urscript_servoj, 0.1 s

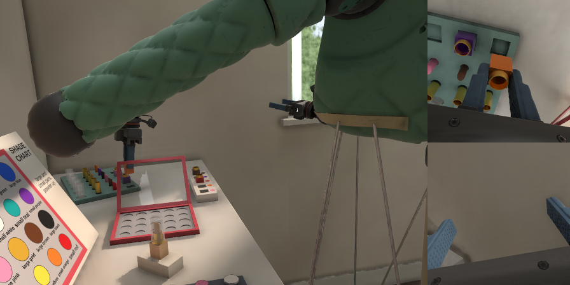R joints -25 88 -31 136 -72 -74 129, 510 -449 1004, 99 -2 17, -2 -100 1, 110. L joints 56 37 -71 101 57 -97 -56, 760 159 870, 6 13 -99, -91 41 0, 24. Torso joints 766. Base. Camera -110 883 1155, 57 -79 -20, -82 -58 -5
servoj([-0.4307, 1.5414, -0.5420, 2.3755, -1.2594, -1.2854, 2.2497]) # right
rq_move(0) # right
servoj([0.9838, 0.6534, -1.2338, 1.7641, 0.9952, -1.6886, -0.9824]) # left
rq_move(198) # left
set_torso([0.766])
set_base([0.000, 0.000, 0.0000])

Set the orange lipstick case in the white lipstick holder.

servoj([0.9810, 0.6468, -1.2371, 1.7806, 0.9899, -1.6883, -0.9783]) # left
rq_move(213) # left
